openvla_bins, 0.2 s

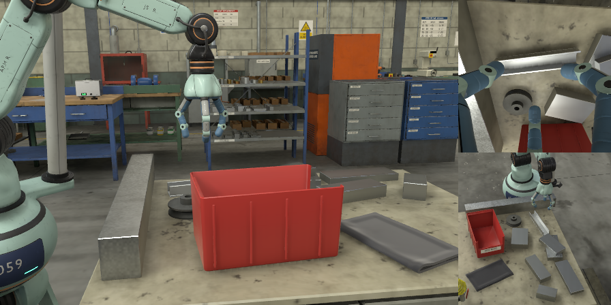R -64 -48 1010, 1 97 22, 93 7 -35, 77, tips 0 -50 146, 38 23 146, -38 23 146. Camera 325, -1 -97 -22

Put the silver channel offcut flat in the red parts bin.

130 140 126 128 172 137 153 128 129 128 128 128 128 128 128 128
